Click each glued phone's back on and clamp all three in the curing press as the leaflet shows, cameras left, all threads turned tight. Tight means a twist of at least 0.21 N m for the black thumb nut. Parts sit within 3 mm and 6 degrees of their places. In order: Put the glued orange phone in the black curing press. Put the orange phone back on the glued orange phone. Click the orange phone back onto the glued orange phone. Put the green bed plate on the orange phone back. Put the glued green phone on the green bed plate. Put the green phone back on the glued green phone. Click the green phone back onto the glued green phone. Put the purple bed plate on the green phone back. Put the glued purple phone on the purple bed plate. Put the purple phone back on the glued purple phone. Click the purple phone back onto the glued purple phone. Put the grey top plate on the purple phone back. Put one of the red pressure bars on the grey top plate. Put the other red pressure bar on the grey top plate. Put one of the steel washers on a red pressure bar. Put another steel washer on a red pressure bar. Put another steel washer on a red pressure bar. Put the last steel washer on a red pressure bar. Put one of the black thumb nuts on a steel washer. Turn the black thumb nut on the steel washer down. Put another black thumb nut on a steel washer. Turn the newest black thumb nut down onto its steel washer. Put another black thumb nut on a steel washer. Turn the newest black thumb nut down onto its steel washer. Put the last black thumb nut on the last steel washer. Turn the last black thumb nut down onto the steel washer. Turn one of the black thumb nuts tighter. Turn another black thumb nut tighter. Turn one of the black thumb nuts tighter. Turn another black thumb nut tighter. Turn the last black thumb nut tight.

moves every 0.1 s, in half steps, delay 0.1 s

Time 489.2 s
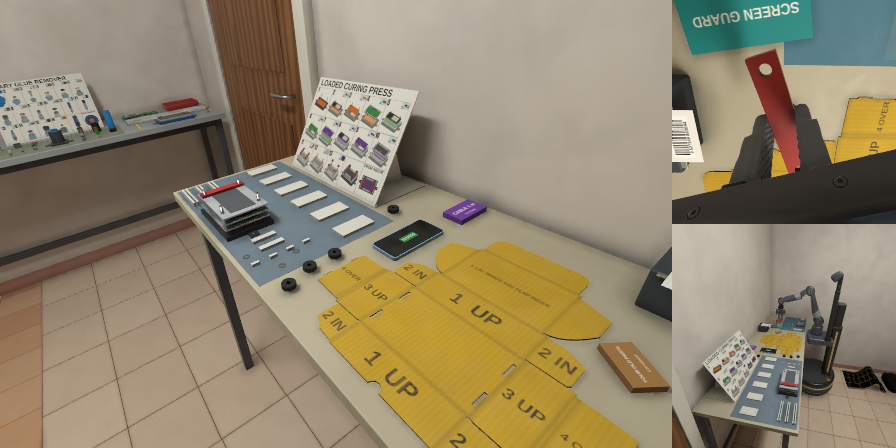C530 R604577310501600500443501418021e552487254

R395496522502478501500
R395496522502478501500
R394496523499476502500
R395496522499476502500
R395496522502478501500
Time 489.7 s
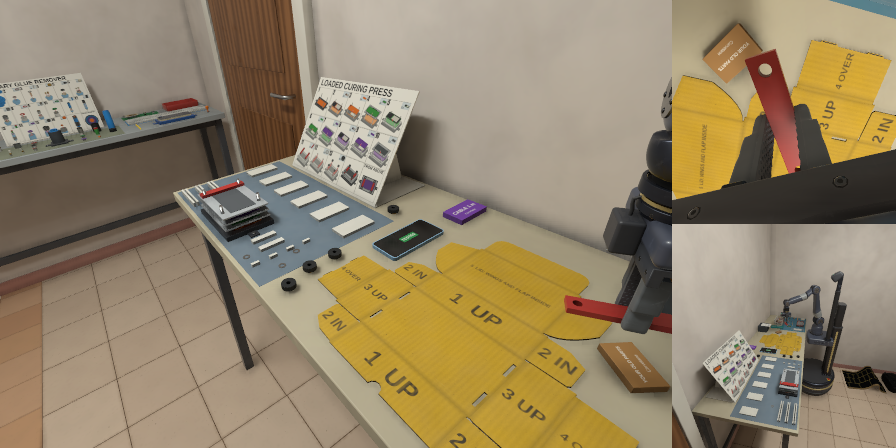C530 R576577317501600500463500407021e539483251

R395496522502478501500
R395496522500478503500
R397496523499478502500
R396494524500478500500
R404496521502478501500
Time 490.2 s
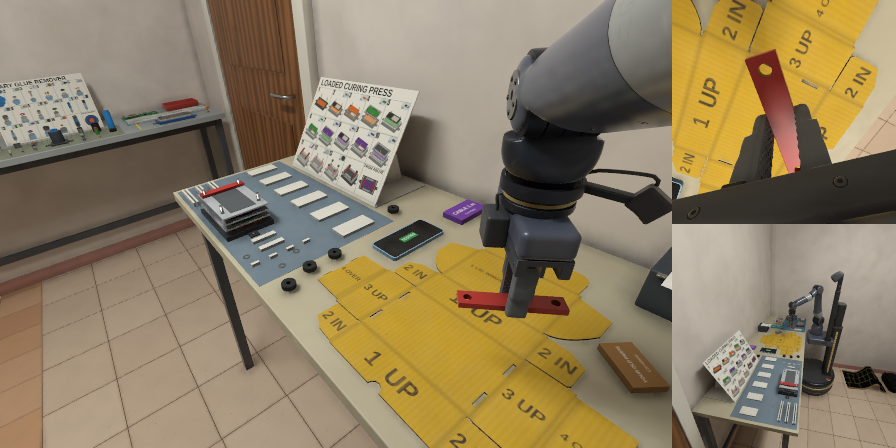C530 R550576323501600500481500402021e531482249

R443496512500486503500
R482498503
hold
hold
hold
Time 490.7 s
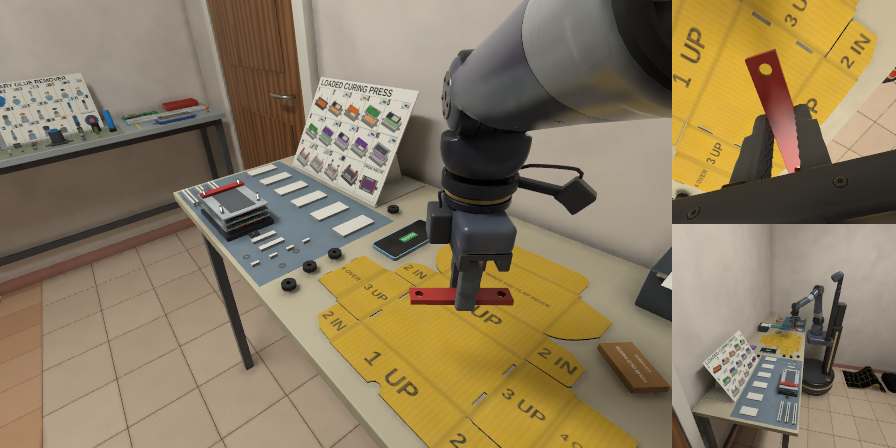C530 R536576326500600500491500400021e528482250

hold
R503500500
hold
hold
R503498497
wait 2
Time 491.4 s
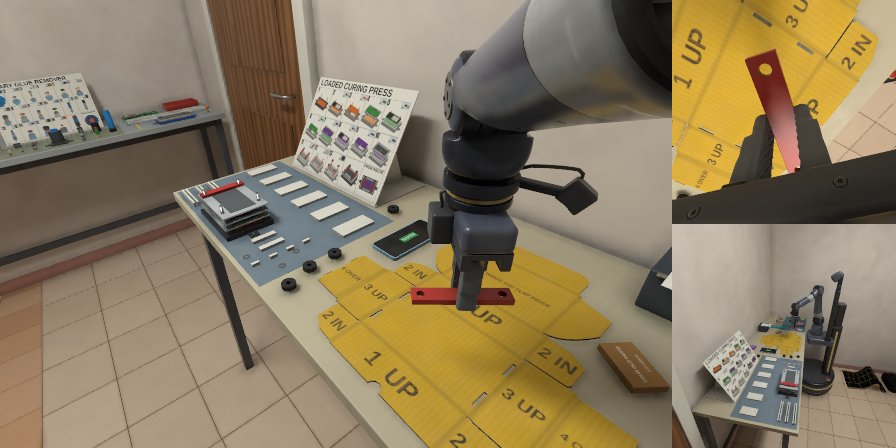C530 R537576326500600500491500400021e528482250

B499504500
B497515500
B494531500
B492544499
B490552499
